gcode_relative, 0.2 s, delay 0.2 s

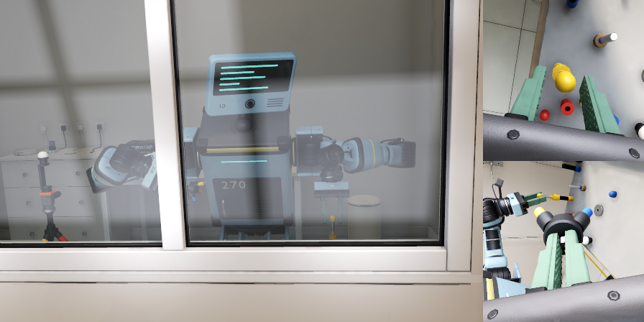R 520 -147 296, -2 90 -44, 43 -39 -81, 6. L 433 308 156, 35 0 -94, -1 -100 -1, 38. Base. Camera 2051 221 643, -98 -12 -17, -11 99 -4

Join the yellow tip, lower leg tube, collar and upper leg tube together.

T1 G91 G1 X0.0 Y0.0 Z0.0 A0.0 B0.0 C0.0 S0.0
T2 G91 G1 X0.4 Y-0.1 Z-4.8 A-0.3 B7.3 C0.0 S37.5
